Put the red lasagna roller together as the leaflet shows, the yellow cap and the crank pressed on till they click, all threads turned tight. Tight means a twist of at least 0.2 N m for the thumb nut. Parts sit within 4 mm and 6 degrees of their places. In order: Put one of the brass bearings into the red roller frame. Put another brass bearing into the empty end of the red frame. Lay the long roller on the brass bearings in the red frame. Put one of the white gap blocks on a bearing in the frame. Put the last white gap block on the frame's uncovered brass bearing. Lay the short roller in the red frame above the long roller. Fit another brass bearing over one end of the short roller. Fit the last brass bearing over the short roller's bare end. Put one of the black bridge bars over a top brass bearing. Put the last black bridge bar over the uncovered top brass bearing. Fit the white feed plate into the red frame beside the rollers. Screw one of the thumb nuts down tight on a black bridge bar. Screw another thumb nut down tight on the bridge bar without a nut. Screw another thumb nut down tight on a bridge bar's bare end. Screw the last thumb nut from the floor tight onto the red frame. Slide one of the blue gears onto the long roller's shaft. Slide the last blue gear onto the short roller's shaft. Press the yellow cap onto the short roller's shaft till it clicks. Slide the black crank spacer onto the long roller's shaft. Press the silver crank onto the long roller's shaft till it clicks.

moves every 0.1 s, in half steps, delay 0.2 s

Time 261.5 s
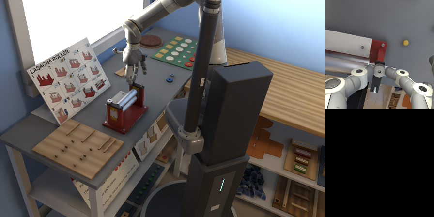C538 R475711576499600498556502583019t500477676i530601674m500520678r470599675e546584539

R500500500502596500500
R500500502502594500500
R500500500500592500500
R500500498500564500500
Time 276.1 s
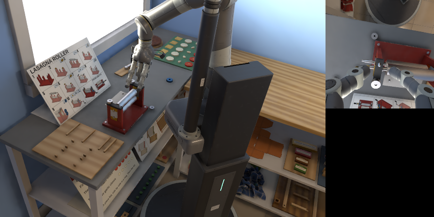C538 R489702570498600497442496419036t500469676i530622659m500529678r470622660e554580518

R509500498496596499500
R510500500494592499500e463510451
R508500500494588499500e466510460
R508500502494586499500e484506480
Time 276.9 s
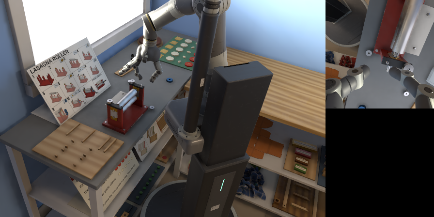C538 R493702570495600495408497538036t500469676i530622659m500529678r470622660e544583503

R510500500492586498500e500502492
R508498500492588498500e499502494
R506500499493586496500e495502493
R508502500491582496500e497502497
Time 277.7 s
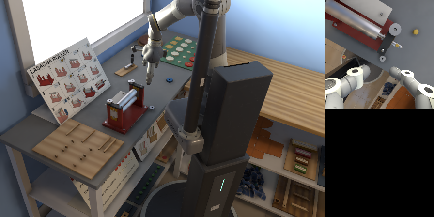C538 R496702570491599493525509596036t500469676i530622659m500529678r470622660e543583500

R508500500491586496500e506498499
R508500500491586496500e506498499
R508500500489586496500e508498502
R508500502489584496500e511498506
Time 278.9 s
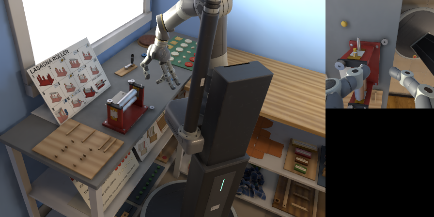C538 R501703570485598489581506442036t500469676i530622659m500529678r470622660e545583500

R504542501495532497500e526490553
R502542500e525492556
R500542500e529492564
R502542500502500500500e546494579
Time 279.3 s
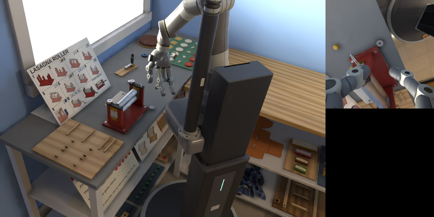C538 R502712570485598489555499417036t500469676i530622659m500529678r470622660e550581512

R502540500e562500593
R498538500e551506589
R496534501e520508560
R498530500e495506534
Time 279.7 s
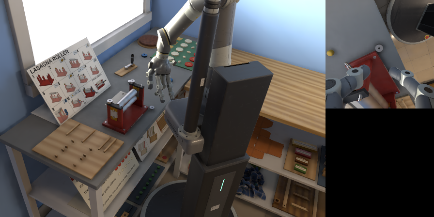C538 R503721570484598489555500417036t500469676i530622659m500529678r470622660e562581532

R500526498e488504520
R502524500e484504519
R500524500e484504519
R500526500e484506519
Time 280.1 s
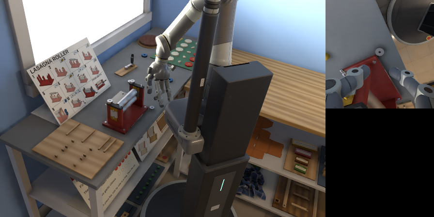C538 R502728570485598489555500417036t500469676i530622659m500529678r470622660e560582539

R500526500e484506519
R500526500e483506521
R500532500e478508526
R500540500e472514535
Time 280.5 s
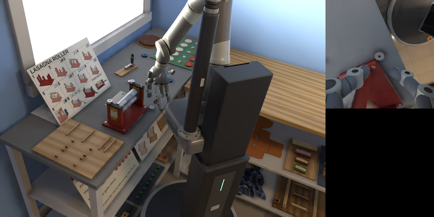C538 R502734570485598489555500417036t500469676i530622659m500529678r470622660e556584544

R502530500e480510526
R502512500e492504509
Re498500498
hold
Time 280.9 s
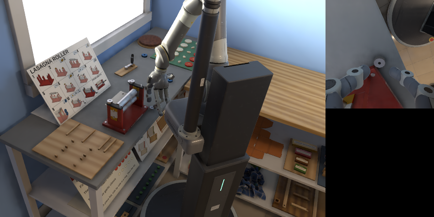C538 R502741570485598489555500417036t500469676i530622659m500529678r470622660e552586550

hold
R500510500
R500524498
R500530500
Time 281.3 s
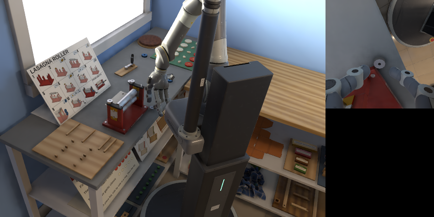C538 R502741570485598490555500417036t500469676i530622659m500529678r470622660e552586550

R500526500
R502516500
hold
hold
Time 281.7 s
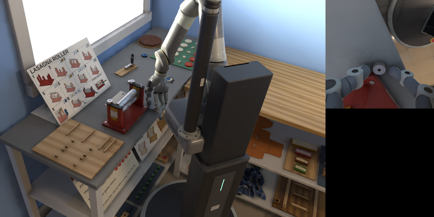C538 R502747570485598489556500417036t500469676i530622659m500529678r470622660e548589556

Rt500501500i500503497m500498500r500503497
R500502500t500505500m500495500
hold
Ri500503497m500495500
Rt500505500m500495500
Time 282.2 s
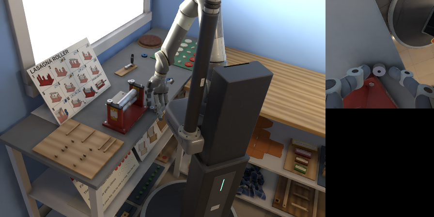C538 R502747570484598490555500417031t500471676i530622660m500525678r470621661e548589555

Rt500505500m500495500
Rt500505500m500495500
Rt500505500m500494500
Rt500501499m500498499
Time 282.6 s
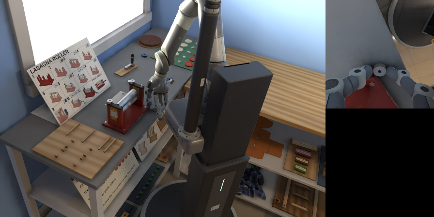C538 R502747570484598490555500417021t500475676i530621660m500520679r470621661e548589555

Rt500506498i500502498m500490496r500502498
Rt500512496i500498501m500482493r500498501
Rt500515495i500494504m500479491r500495504
Ri500493505r500494505
Rt500515495i500496503m500480492r500495503
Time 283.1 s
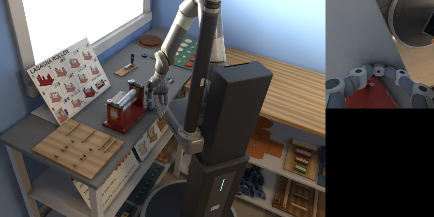C538 R502747570484598490555500417019t500476676i530617664m500518678r470617664e548589555

Ri500499501r500496502
Ri500501499r500497502
Ri500501499r500492505
hold
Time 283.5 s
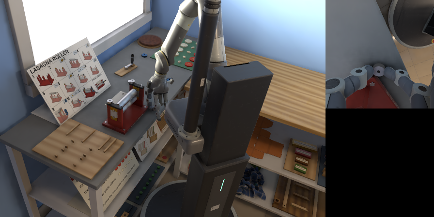C538 R502747570484598490555500417018t500476676i530608670m500518677r470609669e548589555

R502488498i500502499r500495503
R502470498r500497501e508482463
R500446498t500512496m500484494r500498501e511472431
R498424498t500507498m500490497r500497501e521468410
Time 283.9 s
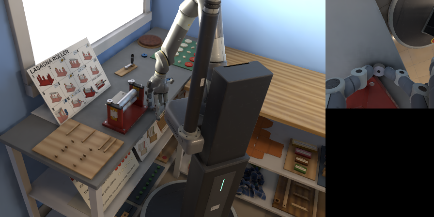C538 R503745570485598490555500417018t500477676i530605672m500518678r470603673e549587551

R498402500r500496502e535468393
R500386502t500509497m500487495r500497501
R498380502500496502500t500511496m500484494r500497501
R496382501500492502500t500512496m500482493r500497501
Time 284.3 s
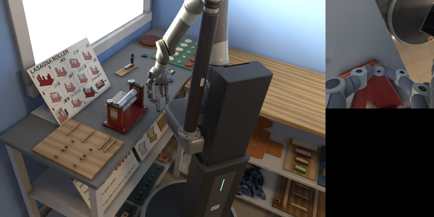C538 R502726570484598490555500417019t500476676i530607671m500519678r470598675e557580528

R496414501504468501500t500514495m500480492
R493456503511434504500m500479491
R491484504515412507500
R491492502515406507500t500514495
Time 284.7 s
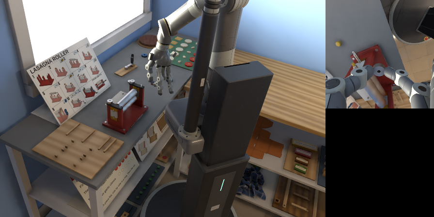C538 R501704570484598491575506435018t500477676i530607671m500518678r470595676e563580513

R492496500515408507500
R491498502516408510500
R489500502516406510500
R489500502516408510500
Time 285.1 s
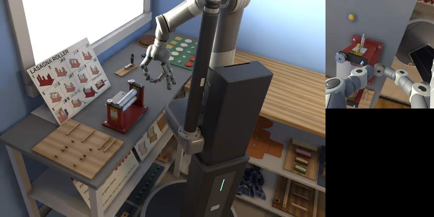C538 R499703570484598492599516502018t500477676i530607671m500518678r470595676e563580513

R489500502517408508500
R491498502517408508500
R491498502517406508500
R489500502517406506500
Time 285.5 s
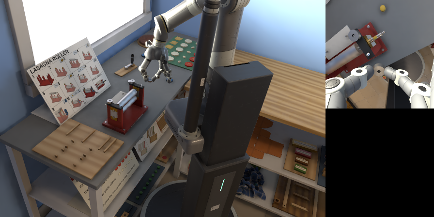C538 R497703571484598493571517568018t500477676i530607671m500518678r470595676e563580515

R489500502517408506500
R490500500517408508500
R492500500517406508500
R492500500519406506500
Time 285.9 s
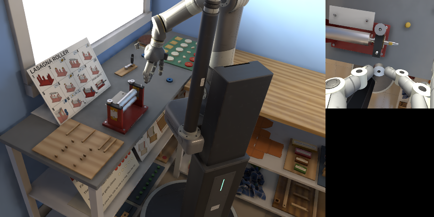C538 R495703571484598494515509598018t500477676i530607671m500518678r470595676e563580516

R492500500519408506500
R492500498518408504500
R494498499518408502500
R494498501518406504500
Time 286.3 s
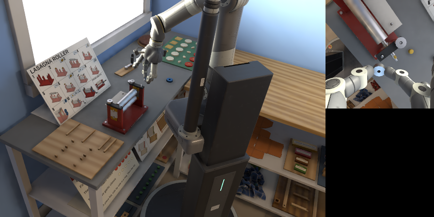C538 R493703571483598496446494584018t500477676i530607671m500518678r470595676e563579516

R494500499518406504500
R493500496518408504500
R494500499518408504500
R494500499520406502500
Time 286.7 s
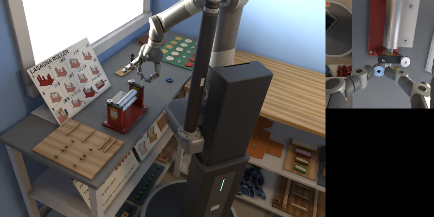C538 R491703570483598497403483516018t500477676i530607671m500518678r470595676e563579517

R495500497520406502500
R493500496518408502500
R494500499518408500500
R494500499518406500500
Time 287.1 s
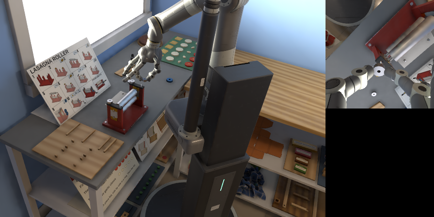C538 R490703570482598499413484453018t500477676i530607671m500518678r470595676e563579517

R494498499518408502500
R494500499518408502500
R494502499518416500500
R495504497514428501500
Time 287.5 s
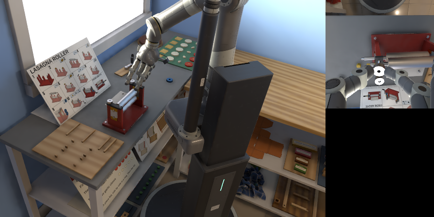C538 R488703570482598500476496403018t500477676i530607671m500518678r470595676e563579517

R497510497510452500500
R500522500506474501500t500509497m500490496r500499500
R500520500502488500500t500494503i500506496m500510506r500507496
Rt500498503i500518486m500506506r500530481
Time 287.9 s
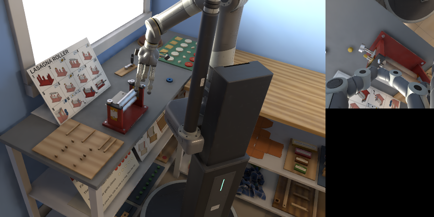C538 R487705569482598501514504401000t500485673i530607671m500504672r470595676e562580519

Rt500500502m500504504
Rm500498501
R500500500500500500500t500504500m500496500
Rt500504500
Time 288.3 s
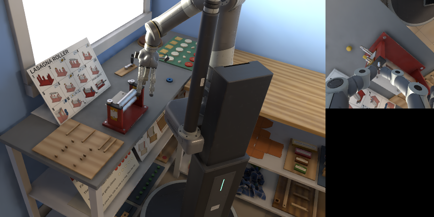C538 R487707569482598501517504402002t500484675i530623658m500510678r470623658e562580519

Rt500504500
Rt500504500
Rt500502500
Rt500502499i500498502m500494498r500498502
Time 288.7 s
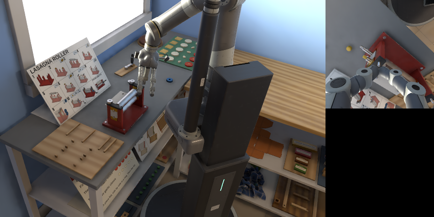C538 R487707569482598501517504402000t500487676i530624657m500508678r470624657e562580519

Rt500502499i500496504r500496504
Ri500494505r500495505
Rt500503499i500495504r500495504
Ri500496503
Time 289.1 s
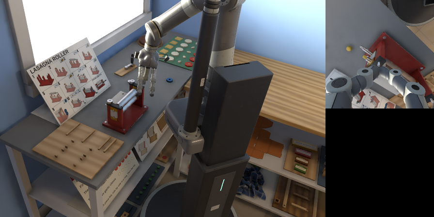C538 R487707569482598501517504402000t500487676i530622660m500507678r470622660e562580519

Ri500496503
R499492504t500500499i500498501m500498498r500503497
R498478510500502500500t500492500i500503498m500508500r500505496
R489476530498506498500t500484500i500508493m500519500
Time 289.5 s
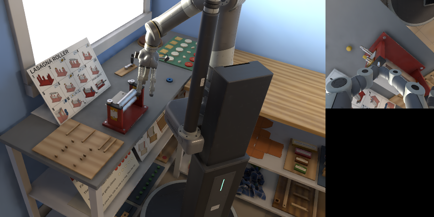C538 R487707569482598501517504402000t500487676i530616664m500507678r470614666e562580519

R479488561497512495500t500483500i500508493m500521500
R469500587497516495500m500515500r500505496
R466502603497520493500i500503497r500505496
R464500609497522493500i500503497r500505496
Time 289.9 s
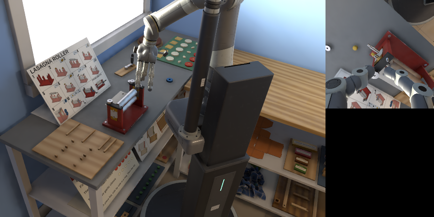C538 R484703579484599500510502401028t500473676i530620661m500525678r470617663e555580526

R462500612497522493500i500503497r500505495
R462500610499522494500i500503497
R462500610499522494500i500506494
R470524594499522494500
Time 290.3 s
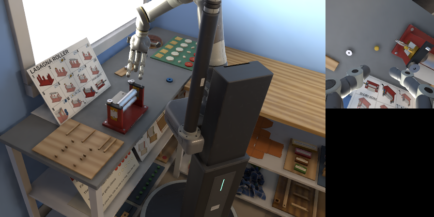C538 R476703603490599500494499400036t500469676i530618663m500529678r470623659e540586543

R477564571501522494500
R481594549501522494500e438548550
R487606534501522494500e437552544
R490606527501520494500
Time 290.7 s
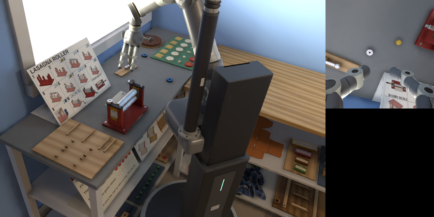C538 R470712622495600499477498403037t500469676i530619662m500529678r470625657e525597557

R491598523501518496500
R495580515502514498500
R499558506
R498530500502500500500
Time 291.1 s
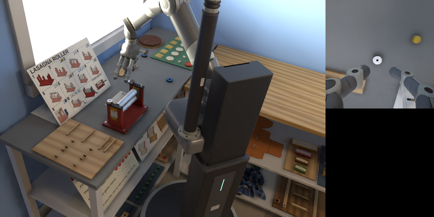C538 R467735629500600499462499407037t500469676i530619662m500529678r470625657e515609566

R500510500
hold
hold
R500502498
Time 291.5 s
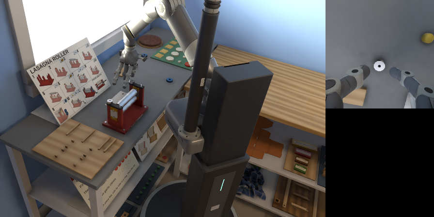C538 R467741629500600500461500408037t500469676i530619662m500529678r470625657e514610567

R500514498
R500528498
R500530500
R500524500
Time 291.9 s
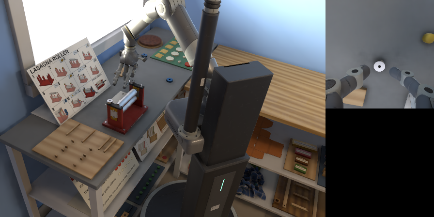C538 R467743629500600500461500408037t500469676i530619662m500529678r470625657e513612568

R500512500
hold
hold
Rt500504500m500495500
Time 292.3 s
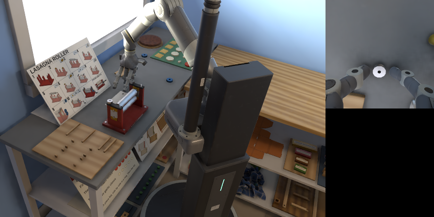C538 R467747629500600500461500408037t500469676i530619662m500529678r470625657e512613569

hold
Rt500504500m500495500
Rt500504500m500495500
Rt500504500m500495500
Rt500504500m500495500
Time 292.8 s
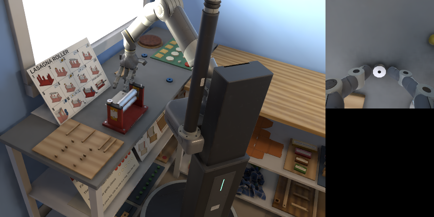C538 R467747629500600500461500408029t500472676i530619662m500524678r470625657e512613569

Rt500504500m500495500
Rt500502499m500496498r500500501
Rt500507497i500503498m500488495r500496504
R500502500t500512496i500499501m500480492r500493506
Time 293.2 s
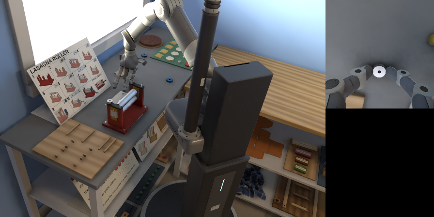C538 R467747629500600500461500408022t500475676i530619662m500521678r470625657e512613569

Rt500514495i500495504m500479492r500493506
Ri500491506r500492506
Rt500514495i500492506r500492506
Ri500493505r500492506
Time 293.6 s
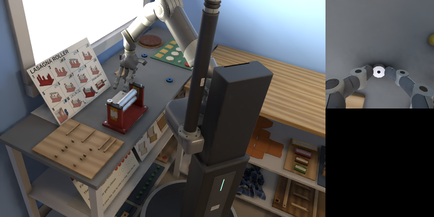C538 R467747629500600500461500408020t500476675i530615666m500519677r470617663e512613569

Ri500492505r500492505
R500498500i500495503r500492505
R500494500i500497502r500492505
R500486500i500496502r500492505
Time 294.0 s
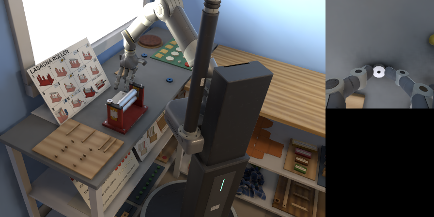C538 R467747629500600500461500408019t500476675i530605672m500519677r470606671e512613569

R500480500
R500478500i500498501r500497501
R500478500i500497501r500499500
R500484500
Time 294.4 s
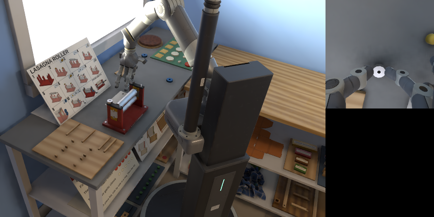C538 R467743629500600500461500408019t500476675i530602673m500519677r470599675e513611568

R500492500i500497501r500497501
Ri500496501
Ri500496502r500496501
hold
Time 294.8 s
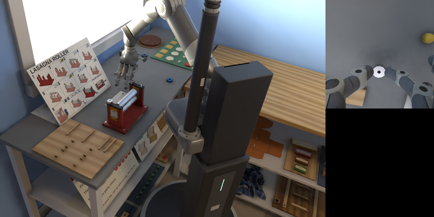C538 R467741629500600500461500408019t500476675i530596676m500519677r470595676e514610568

R500488498
R502470492500496500500e504484482
R500444482500486500500
R499418467500476500500
R501400457500468500500
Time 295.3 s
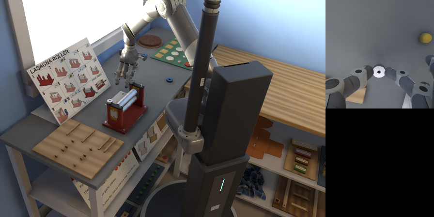C538 R467735627500600500466500406019t500476675i530595677m500519677r470594676e516607564

R500390451500464500500
R498396440498462498500
R499410426498460498500
R497438409498460498500
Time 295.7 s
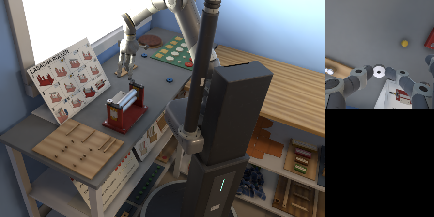C538 R467714618499600501488501401019t500476675i530595677m500519677r470594676e526594553

R497472389498462498500
R497496379498462500500
R496500376498462500500
R498500377498464498500
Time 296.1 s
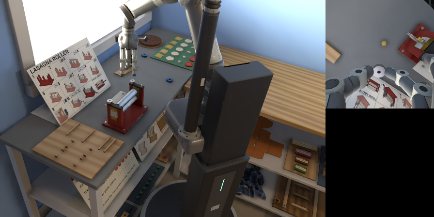C538 R466703596500600501519501402019t500476675i530595677m500519677r470594676e536587540

R498500377500462500500
R498500377500462500500
R498498377498464500500
R497500379498464500500
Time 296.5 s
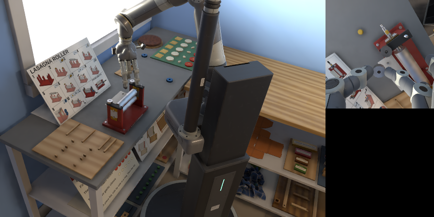C538 R466704569499600501547501411019t500476675i530595677m500519677r470594676e543583530

R497500379498464498500
R497500381498464498500
R498500387498466500500
R498508414498474500500
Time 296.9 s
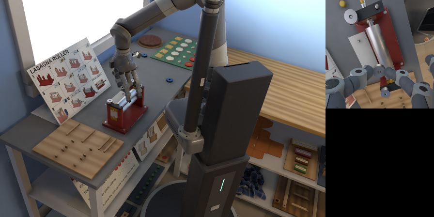C538 R465704538500600501572501430019t500476675i530595677m500519677r470594676e547581523

R500522451498484500500
R498524479
hold
hold
